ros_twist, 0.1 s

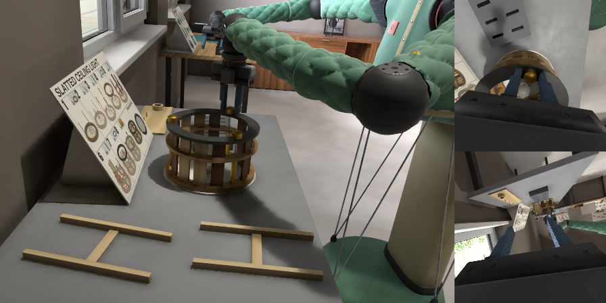R 702 -524 973, 15 89 -42, -99 17 1, 66. L 675 154 921, -1 0 -100, -86 51 1, 34. Camera 791 1214 1259, -10 -91 -41, -99 8 8

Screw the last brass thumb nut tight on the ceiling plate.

right_twist: {linear: {x: 0.000, y: 0.000, z: 0.000}, angular: {x: 0.00, y: 0.00, z: 0.00}}
right_gripper: {position: 0.066}
left_twist: {linear: {x: 0.003, y: 0.000, z: -0.001}, angular: {x: -0.01, y: -0.08, z: 2.06}}
left_gripper: {position: 0.034}
